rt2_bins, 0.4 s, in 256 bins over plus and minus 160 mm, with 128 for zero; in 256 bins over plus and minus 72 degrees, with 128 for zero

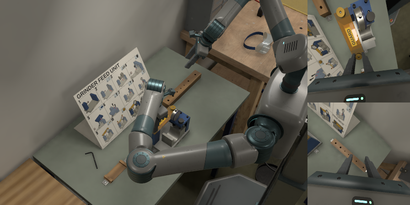R 543 -206 188, 39 3 -92, 39 -91 14, 49. L 519 201 122, 0 0 -100, -93 38 0, 24. Camera 72 1131 1487, 28 -59 -76, -88 -48 4

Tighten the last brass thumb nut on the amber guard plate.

0 128 128 128 128 128 128 157 128 128 128 128 128 44 255
